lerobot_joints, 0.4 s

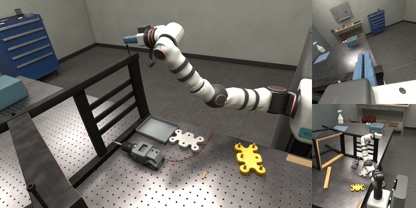R joints 105 45 46 -57 -71 22, 261 -701 392, -10 -98 -16, -99 10 -2, 3. Torso joints 515. Camera 876 -181 627, -68 -47 -56, -51 86 -10
{"j1.pos": 105.1, "j2.pos": 45.2, "j3.pos": 45.8, "j4.pos": -56.6, "j5.pos": -71.1, "j6.pos": 21.7, "grip.pos": 3, "t1.pos": 515.1}

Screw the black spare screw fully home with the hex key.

{"j1.pos": 102.3, "j2.pos": 47.4, "j3.pos": 53.8, "j4.pos": -45.2, "j5.pos": -73.3, "j6.pos": 14.3, "grip.pos": 2, "t1.pos": 515.0}
